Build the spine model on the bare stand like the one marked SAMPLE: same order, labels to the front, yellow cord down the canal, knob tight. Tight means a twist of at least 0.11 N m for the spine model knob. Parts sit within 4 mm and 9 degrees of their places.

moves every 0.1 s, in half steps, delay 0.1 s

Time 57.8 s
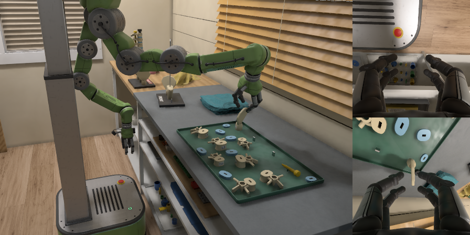C523 R577611544502591541424475559029t519478647i518522647m482522647r482478647e500562533 L431724647500600500465500594059t518538646i518462647m482462647r482538647e375611630

hold
R498498502
R496498504
R496498506
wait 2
R498498500
hold
R496504504
R496514510
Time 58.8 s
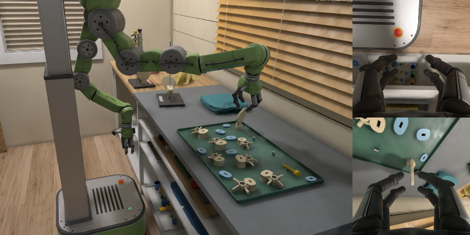C523 R577611544502591541424475559029t519478647i518522647m482522647r482478647e499562533 L431724647500600500465500594059t518538646i518462647m482462646r482538647e375611630

R497526516
R497534520
R497536520500500498500
R499532518t500503500i500497500m500498500r500503500
R498524512t500506500i500494500m500495500r500506500
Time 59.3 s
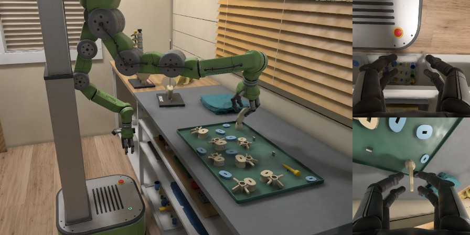C523 R576619549503591541423475559029t519478647i518522647m482522647r482478647e498567535 L431724647500600500465500594059t518538646i518462647m482462647r482538647e375611630

R496514508m500495500
Rt500506500i500494500m500495500r500506500
Rt500506500i500494500m500495500r500506500
Rt500506500i500494500m500495500r500506500
R498498500t500506500i500494500m500495500r500506500
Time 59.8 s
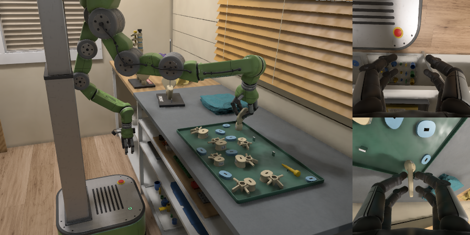C523 R576622550503591541423476559011t519487647i518514647m482515647r482487647e498569536 L431724647500600500465500594059t518538646i518462647m482462646r482538647e375611630

Rt500506500i500494500m500495500r500506500
Rt500501499i500498499m500495500r500504499
Rt500507497i500490496m500492497r500509496
R498494502t500519490i500473485m500475486r500526485
R498486502t500529482i500460473m500462474r500539473
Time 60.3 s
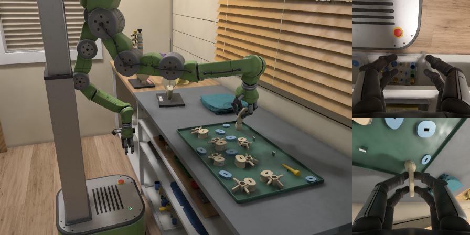C523 R576622550503591541423475559004t519491647i518511647m482511647r482491647e498569536 L431724647500600500465500594059t518538646i518462647m482462647r482538647e375611630

R498468500t500532479i500456467m500459469r500542467
R498452500i500457468m500460471r500542469
R494436504t499530481r500541469
R486426511
R471434527
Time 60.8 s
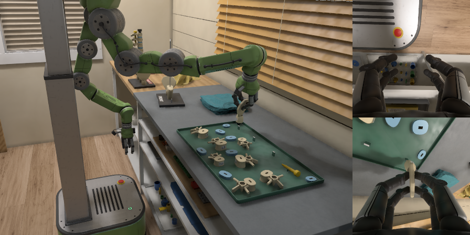C523 R575609551503591541423476560002t518492646i518510647m482510646r482492646e498564536 L431724647500600500465500594059t518538646i518462647m482462646r482538647e375611630

R454452546498500502500
R430480565496502502500
R413500579496502502500
R403512590496504504500e418540541
R401516592496504504500e417538539
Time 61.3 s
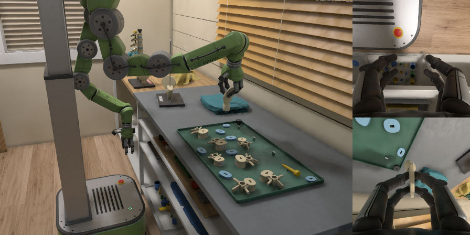C523 R557604568504592538425478562002t518492646i518510647m482510646r482492646e481570545 L431724647500600500465500594059t518538646i518462647m482462646r482538647e375611631

R402516594496504502500e415536535
R402516594496504502500
R402512596498506502500
R404510596500506502500e435544521 Le502500500
R406504598500508500500
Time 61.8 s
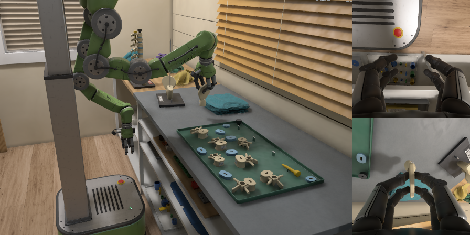C523 R530608595507594535429480568002t518492646i518510647m482510646r482492646e460581552 L431724647500600500465500594059t518538646i518462647m482462646r482538647e375611630

R408500600502508500500
R412494597504508500500
R415490591506508500500
R423486581506508502500
R431482569506506502500
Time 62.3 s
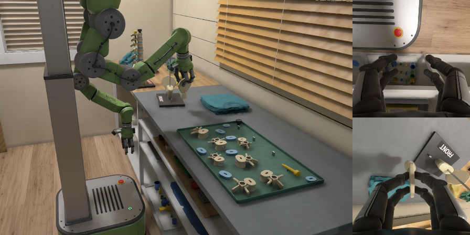C523 R510606617510593536434479572002t518492646i518510647m482510646r482492646e450587556 L431724647500600500465500594059t518538646i518462647m482462646r482538647e375611630

R442484552506506502500
R451488540506504502500
R465494527506502502500
R477502517t500530481m500459470r500540470
R486506509502500500500
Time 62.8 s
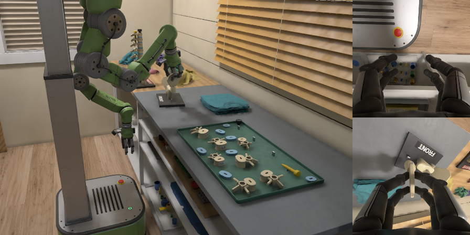C523 R499604627511591540437476574002t518492646i518510647m482510646r482492646e447590557 L431724647500600500465500594059t518538646i518462647m482462647r482538647e375611630

R494510502
R498508500
R498504498
R498502498
hold
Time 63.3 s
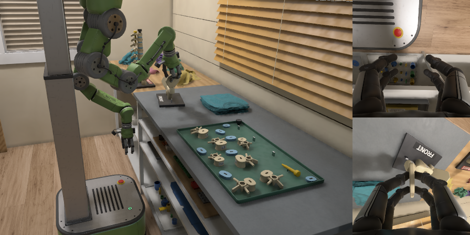C523 R498606627511591540437476574002t519492646i518510647m482510646r482492646e446591556 L431724647500600500465500594059t518538646i518462647m482462647r482538647e375611630

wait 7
R500500498
hold
R500500498
hold
hold
R498508498502500502500
R498518498
R500526498502498502500
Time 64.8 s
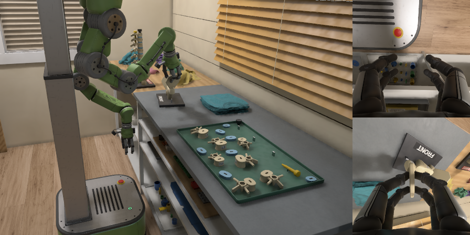C523 R498608627510591540437474573002t519492646i518510647m482510646r482492646e445592556 L431724647500600500465500594059t518538646i518462647m482462646r482538647e375611630

R500530498
R500528500
R498522500
R498514498
R498508498
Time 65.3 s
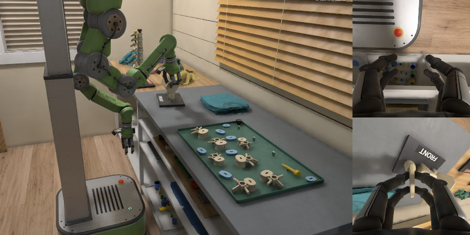C523 R499615627509591541437474573002t519492646i518510647m482510646r482492646e444595554 L431724647500600500465500594059t518538646i518462647m482462647r482538647e375611630

hold
hold
Rt500529481i499456467r499540471
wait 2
R500502500
R500508498
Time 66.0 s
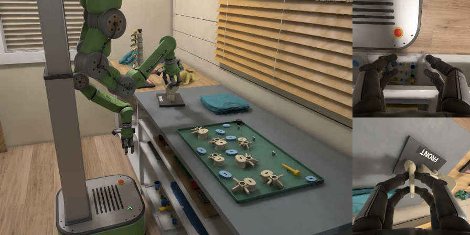C523 R498615627509591541437474573002t519492646i518510647m482510646r482492646e444595554 L431724647500600500465500594059t518538646i518462647m482462647r482538647e375611630

R498514498
R498518498
R498518498
R500512498t500523487i500465478m500467479r500532480
Rt500508497i500487495m500488495r500512495
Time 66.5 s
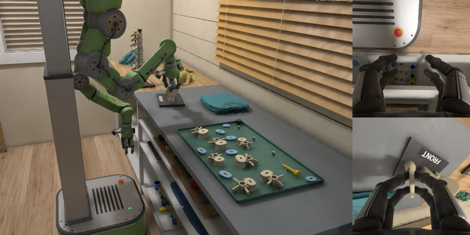C523 R498620627510591541437474573002t519492646i518510647m482510646r482492646e443597553 L431724647500600500465500594059t518538646i518462647m482462647r482538647e375611630

Rt500499500i500500501m500500501r500499500
R498502500t500499500i500501500m500501500
Rt500498499i500501499m500501499r500499499
Rt500498499i500502499m500502499r500499499
Rt500494500i500505500m500505500r500494500
Rt500494500i500505499m500506500r500493500
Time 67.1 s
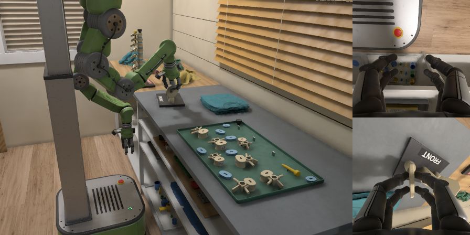C523 R498620627509591541437474573009t519488646i518513647m482513646r482489646e443597553 L431724647500600500465500594059t518538646i518462647m482462647r482538647e375611630

Ri500503500
Rt500498500m500501500r500497500
hold
hold
R498488492
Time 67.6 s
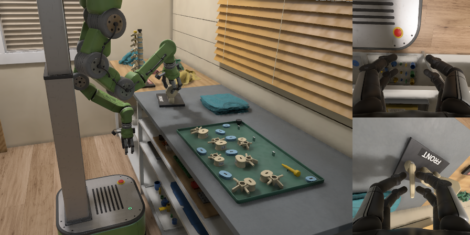C523 R498620627509591541437474573018t519483646i518517647m482517646r482483646e443597553 L431724647500600500465500594059t518538646i518462647m482462647r482538647e375611630

R497474486
R493454474e496476494 Le500500500
R491438464t500496500i500503499m500503500r500497500
R484438449496504498500t500491500i500509499m500509500r500491500
R480452437492508494500t500486500i500514500m500514500r500486500
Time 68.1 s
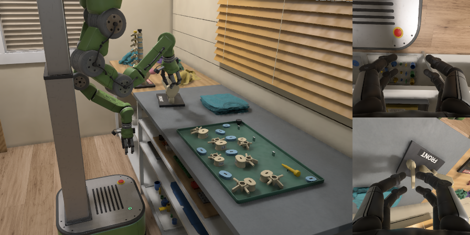C523 R496608619511591540437475573024t519479646i518520646m482520646r482480646e441592551 L431724647500600500465500594059t518538646i518462647m482462647r482538647e375611630

R477488425490512490500t500483500i500518500m500518500r500483500
R477526421485516485500r500486500
R481556429485518483500
R488568442487516482500i500504500
R494560460489512486500
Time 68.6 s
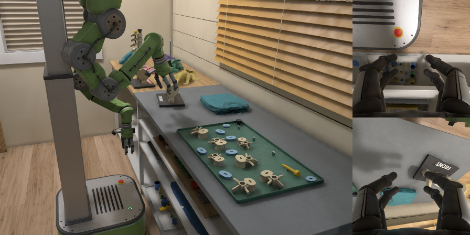C523 R492615600527592529445490583059t519463646i518537646m482537646r482462646e426595537 L431724647500600500465500594059t518538646i518462647m482462646r482538647e375611630

R499540476494508490500
R502520490
hold
hold
hold
R500496500e500494498 L500496500
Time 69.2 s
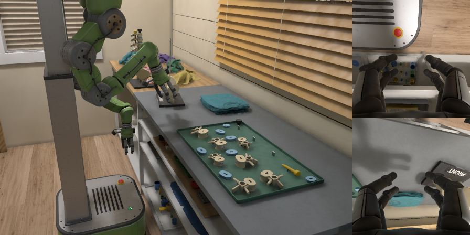C523 R492620597532591525448495585059t519462646i518538646m482537646r482462646e422597533 L431724647500600500465500594059t518538646i518462647m482462646r482538647e375611630

R500484500e500480498 L500484500e500484500
R500468500e500466498 L500468500e500470500
R498454500e500458500 L500454500e496458498
R498446500e502454502 L500446500e494454498
R500448500e502454502 L500448500e494456498
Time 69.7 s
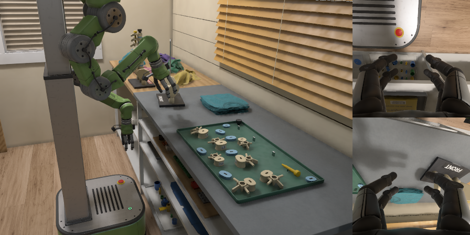C523 R492611597532591525448495585059t519462646i518538646m482537646r482462646e423588533 L431715647500600500465500594059t518538646i518462647m482462647r482538647e374603630

R500456500e500458500 L498456500e498458500
R500460500e500460500 L498460500e500458500
R500460500e500460498 L500462500e502458500
R500458500e500458500 L500460500e502458500
R500462500e498458498 L500462500e504458502
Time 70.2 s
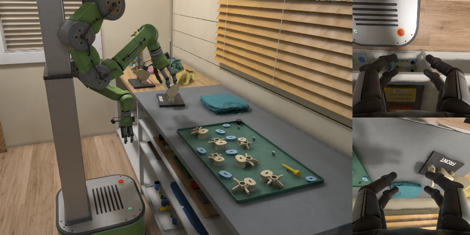C523 R492600597532591525448495585059t519462646i518538646m482537646r482462646e423577534 L431703647500600500465500594059t518538646i518462647m482462647r482538647e374592630

R500476500e496466496 L500474500e508466502
hold
hold
hold
hold
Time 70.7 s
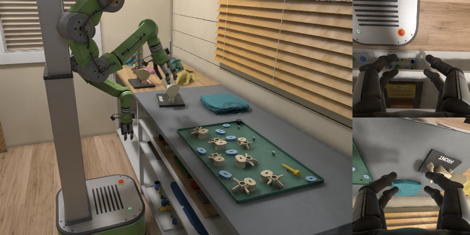C523 R492597597532591525448495585059t519462646i518538646m482537646r482462646e422573533 L431700647500600500465500594059t518538646i518462647m482462647r482538647e375587630

hold
B500499500
B500493500
B500485500
B500475500
B500467500
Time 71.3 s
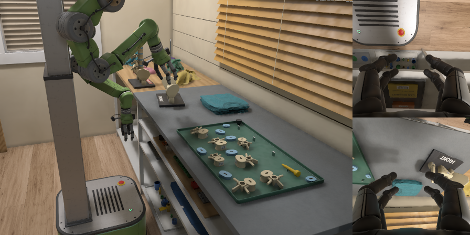C523 R494597593532591525448495585059t519462646i518538646m482537646r482462646e424573528 L433700642500600499465501594059t518538646i518462647m482462647r482538647e377587625

B500458500
B501451500
B501445500
B500441500
B500437500
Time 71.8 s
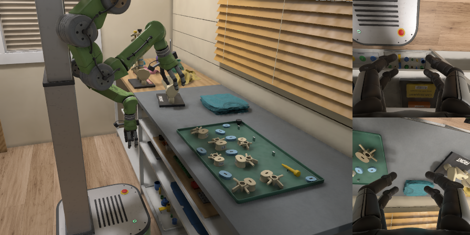C523 R505597564532591525448495585059t519462646i518538646m482537646r482462646e434573503 L444700614500600500465500594059t518538646i518462647m482462647r482538647e386587600

B501434500
R500498496 B501433500
B500434500
B500435500
B500438500
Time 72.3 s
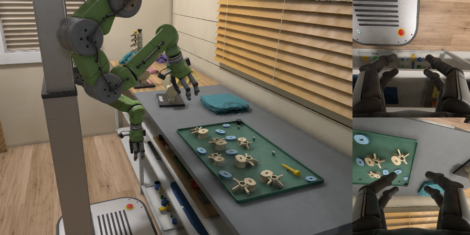C523 R517597534532591525448495585059t519462646i518538646m482537646r482462646e446573470 L455700584500600500465500594059t518538646i518462647m482462646r482538647e399587568

B501442500
B501448500
B500454500
B500461500
B500469500
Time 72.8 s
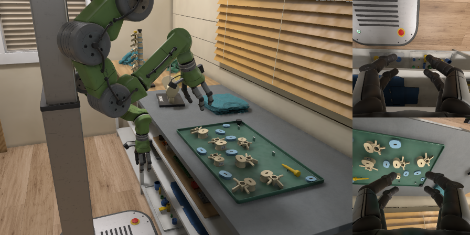C523 R527597507532591525448495585059t519462646i518538646m482537646r482462646e456573446 L465700558500600500465500594059t518538646i518462647m482462647r482538647e409587543

B500479500
B500488500
hold
hold
hold
